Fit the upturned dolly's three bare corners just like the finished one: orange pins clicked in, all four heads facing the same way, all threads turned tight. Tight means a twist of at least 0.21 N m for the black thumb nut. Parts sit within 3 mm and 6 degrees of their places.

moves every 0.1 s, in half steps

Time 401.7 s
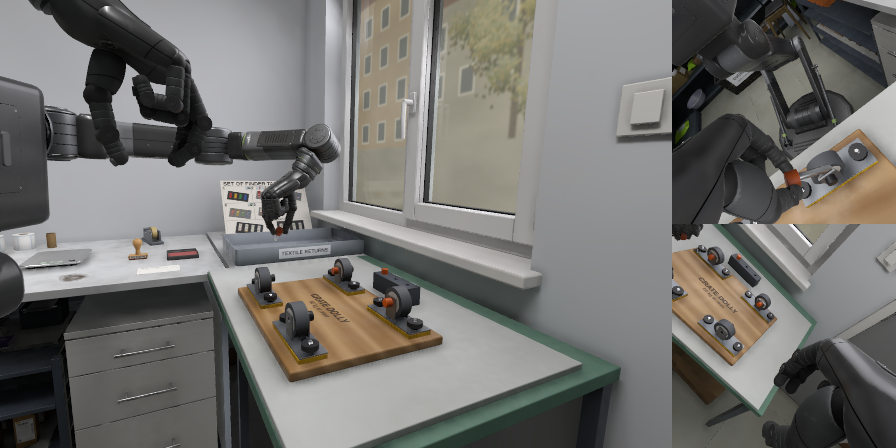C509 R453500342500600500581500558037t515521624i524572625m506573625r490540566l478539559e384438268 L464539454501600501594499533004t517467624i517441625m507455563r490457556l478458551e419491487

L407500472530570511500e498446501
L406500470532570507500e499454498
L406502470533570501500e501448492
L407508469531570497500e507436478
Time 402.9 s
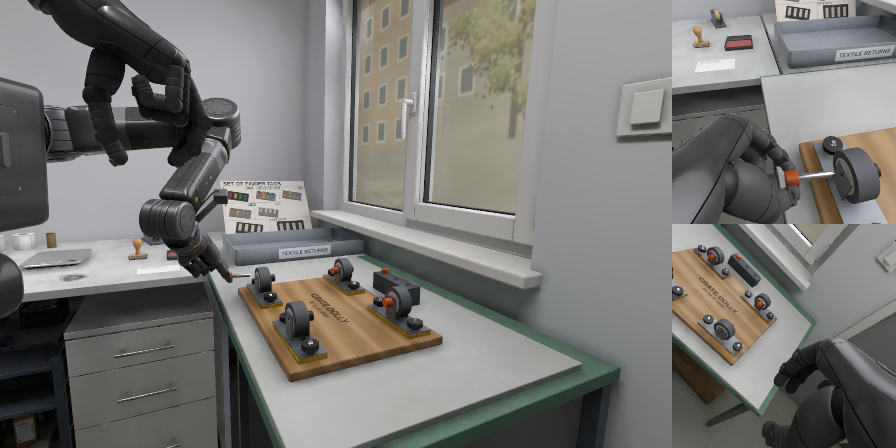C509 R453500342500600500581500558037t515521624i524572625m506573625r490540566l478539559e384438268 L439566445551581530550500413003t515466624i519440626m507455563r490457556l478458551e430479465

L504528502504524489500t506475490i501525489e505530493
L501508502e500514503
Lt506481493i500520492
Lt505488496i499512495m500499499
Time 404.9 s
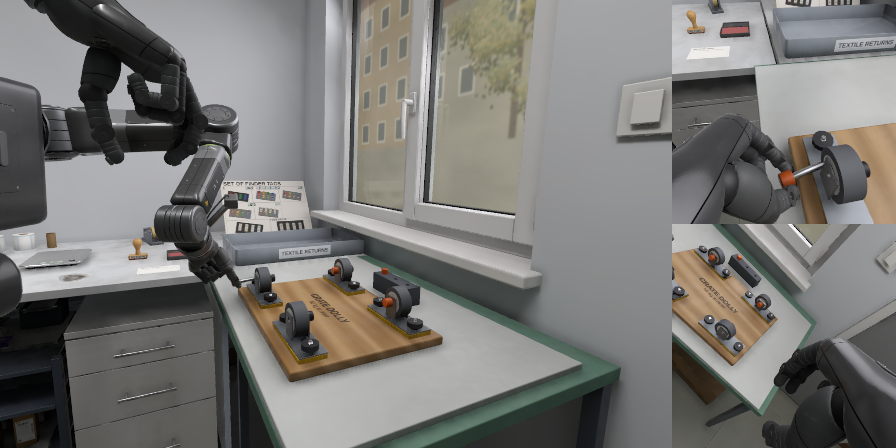C509 R452500342501600500581500558037t515521624i524572625m506573625r490540566l478539559e384438268 L443568447548581533555501416003t513465624i515439626m507455563r490457556l478458551e429482469

L520500499545502519500
L515500505513500502500
L512500514480500489500
L500498513473500487500i506529485
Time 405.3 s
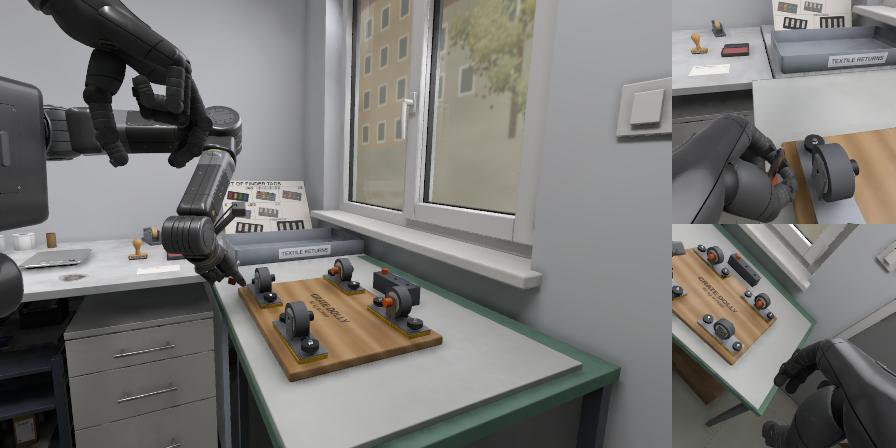C509 R453500342500600500581500558037t515521624i524572625m506573625r490540566l478539559e384437268 L446568448548580535555504417000t515458622i517450622m507455563r490457556l478458551e431484464

L497496505t503476488i504522488
Lt504475487i505523487
Lt504474487i505524486
Lt501502503i499495503m499501511r500503510l501503508
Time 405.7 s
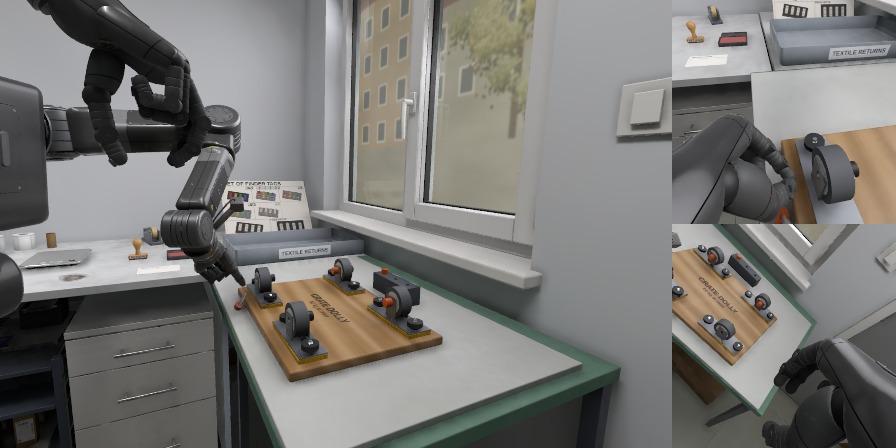C509 R453500342500600500581500558037t515521624i524572625m506573625r490540566l478539559e384438268 L446568448549580533555501416000t514458622i517450623m507455563r490457556l478459551e430483467

Lt501501503i499496503
Lt500499502i499498502
Lt500497500i500503500
Lt502489496i502510496r500499500l500499500
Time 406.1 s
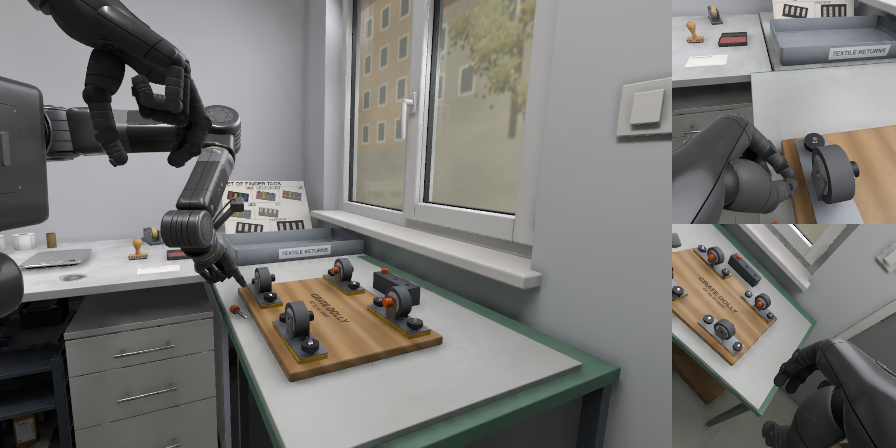C509 R453500342500600500581500558037t515521624i524572625m506573625r490540566l478539559e384438268 L446568448549580533555501416000t514459625i516447626m506456574r490460566l479461559e430483467

L500498500t503476489i504523489m500500497r500500497l500499498
Lt504475488i505524488r500500497l501500497
L498498501t502484494i502514494m500500497r500500497l501499497
Lt502495498i501505498m500500497r500500497l501499497
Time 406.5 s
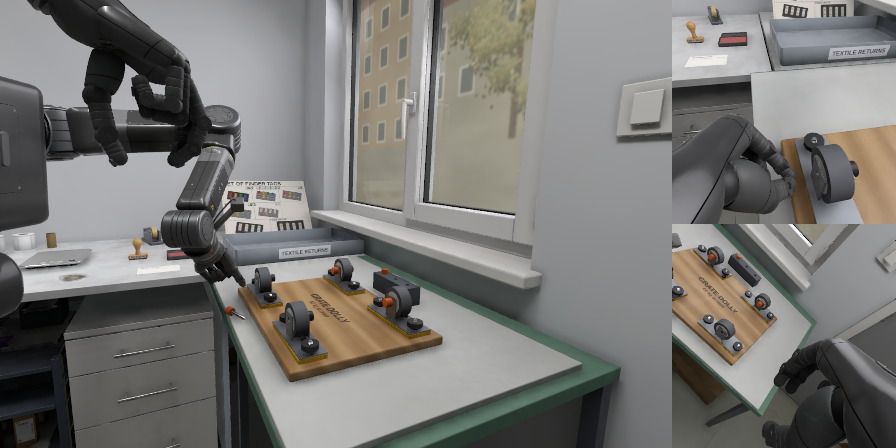C509 R453500342500600500581500558037t515521624i524572625m506573625r490540566l478539559e384438268 L446568448549580533555501416000t513457624i517448625m506456571r490459562l479460556e430483467

Lt502499499i501501500m500500497r500500497
Lm501500497r500500497l500500498
Lt501498499m501500497r500499498l500499499
Lm500500499r500499499
Lt500505501i499494501m500500501r500499501l500500501
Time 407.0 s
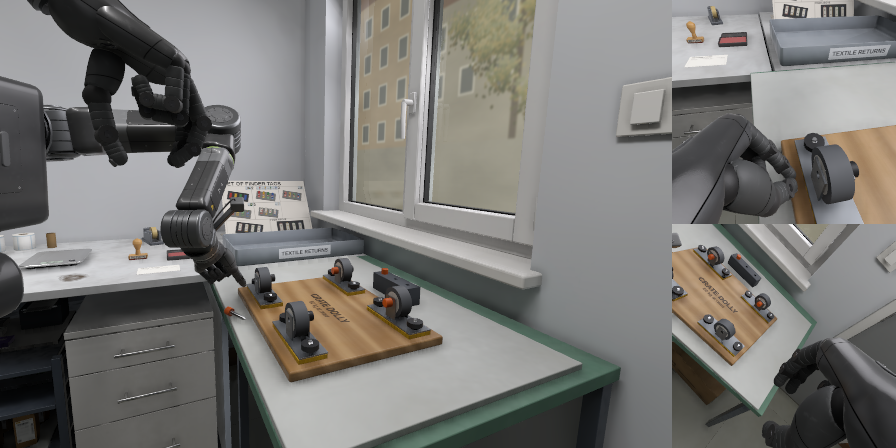C509 R453500342500600500581500558037t515521624i524572625m506573625r490540566l478539559e384438268 L446568448549580533555501416000t514458624i517447626m507456567r490459559l479459554e430483467

Lt500528504i498472503m500500504r499500503l501501502
Lt500547501i498453500m500500506r500500504l501502503
Lt500546498i499457497m500500503r500500504l500501502
Lt501529496m500500504r500500502l500500502
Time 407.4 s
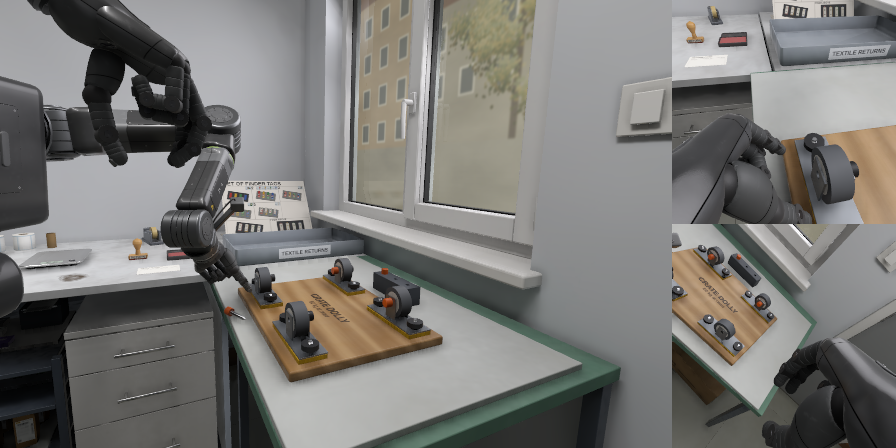C509 R453500342500600500581500558037t515521624i524572625m506573625r490540566l478539559e384438268 L446568448549580533555501416054t514499626i515405627m507456572r490459563l479461556e430483467

Lr500500502l500500502
hold
Ll500500502
L496486498t500499500r500501501
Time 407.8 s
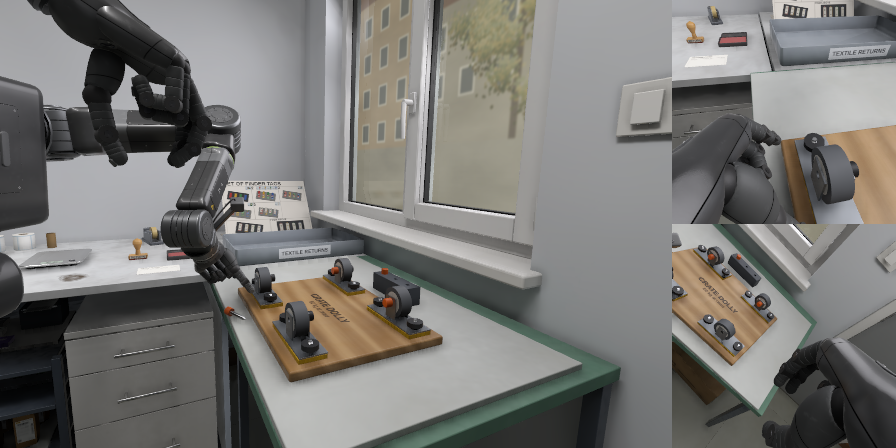C509 R453500342500600500581500558037t515521624i524572625m506573625r490540566l478539559e384438268 L446568448549580533555501416070t515511623i515397625m507456574r490459565l479461559e430483467

L492468497i500499500l500500501
L489454494497492503500
L488448492495482507500
L496454495491466511500
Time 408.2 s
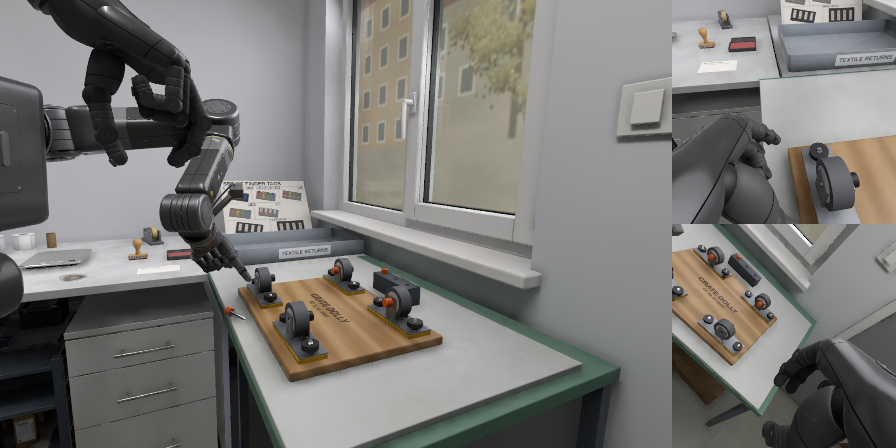C509 R452500342500600500581500558037t515521624i524572625m506573625r490540566l478539559e384438268 L444560447546582534559501420069t515510623i515396624m507456574r490460566l479461559e429478469

L506466500485450516500
L517474507479438518500
L523480512475432517500
L529488515472430514500e483510533
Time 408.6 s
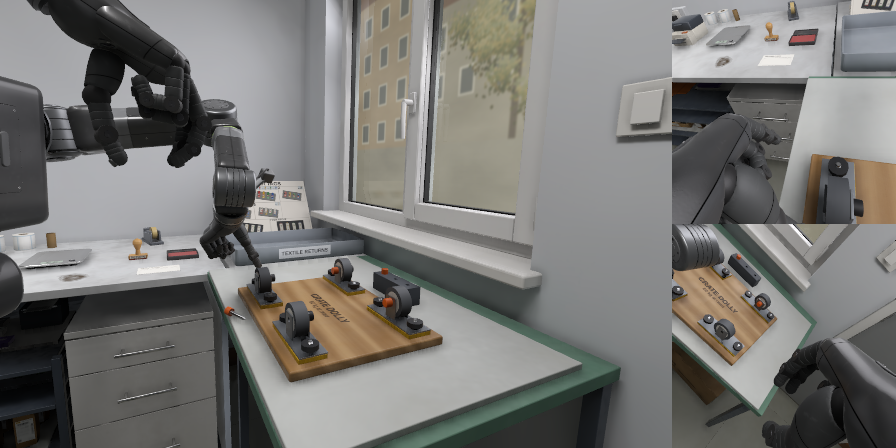C509 R453500342500600500581500558037t515521624i524572625m506573625r490540566l478539559e384438268 L446554448520591536587500451069t515510623i515396624m507456574r490460566l479461559e426478475

L527494516471432509500e482512534
L527496516470432505500e480516535
L524498519470432502500e476518539
L524498519470434499500
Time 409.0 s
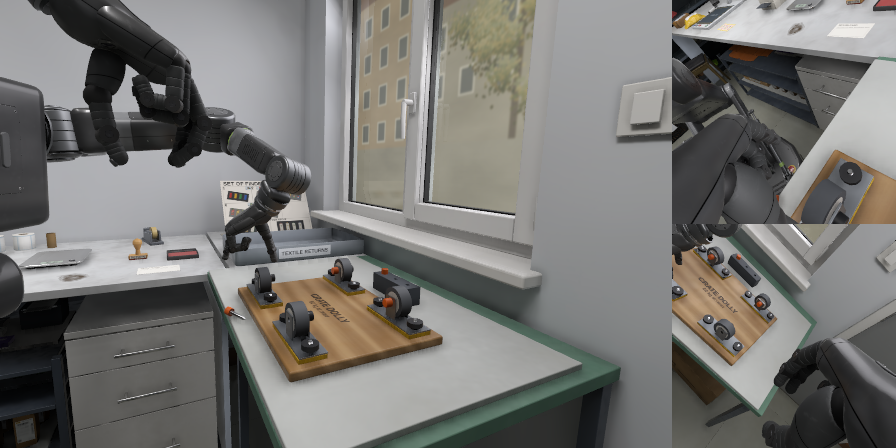C509 R453500342500600500581500558037t515521624i524572625m506573625r490540566l478539559e384438268 L451554450500598520600500498069t515510623i515396624m507456574r490460566l479461559e422481482

L520500517473442497500
L512506511479450494500
L504512507481454493500
L498524504486468493500
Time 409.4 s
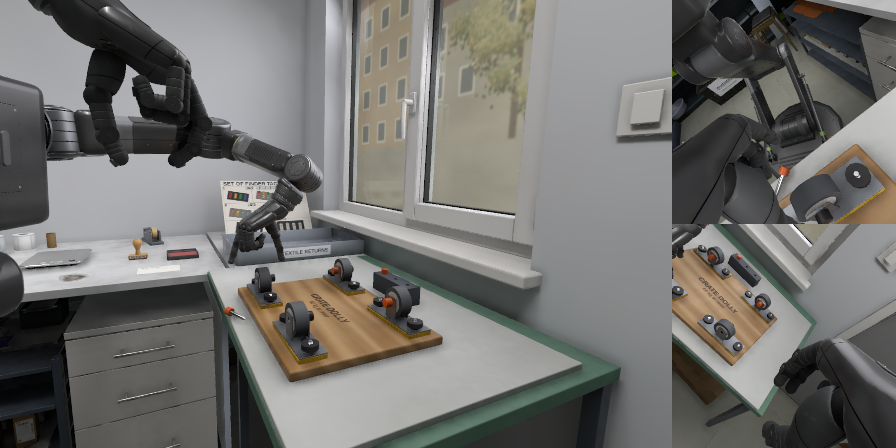C509 R453500342500600500581500558037t515521624i524572625m506573625r490540566l478539559e384437268 L454555452499600503593500537069t515510623i515396624m507456574r490460566l479461559e416485490

L497536503493484495500e489512512
L499540498
L499540498500500500500
L499530498
